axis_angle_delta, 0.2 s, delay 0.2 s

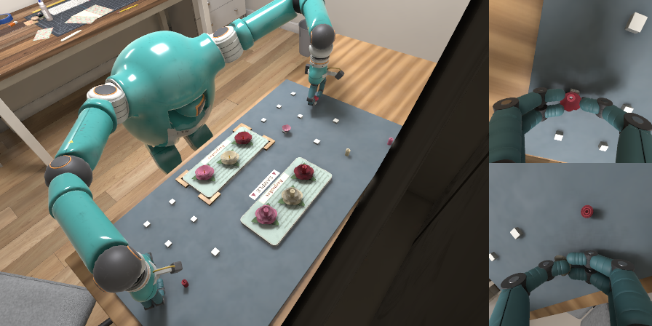R 606 -401 25, -22 8 -97, 89 -39 -23, 0, tips 0 -9 130, 12 4 130, -12 4 130. L 426 358 25, 0 1 -100, 40 -92 -1, 19, tips 0 21 129, 12 -15 131, -12 -16 131. Base. Camera 947 -353 715, -52 37 -77, 65 76 -7

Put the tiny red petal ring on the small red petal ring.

right position: 0.0 0.1 -0.8; rotation: -0.05 0.37 0.93 2.2; thumb: 0.0 0.1 -0.1; index: 0.0 -0.1 -0.1; middle: 0.0 -0.1 -0.1
left position: 0.0 0.0 0.0; gripper: 1.6; thumb: 0.0 -0.2 -0.1; index: 0.0 0.1 0.0; middle: 0.0 0.1 0.0
base: 0.0 0.0 0.0
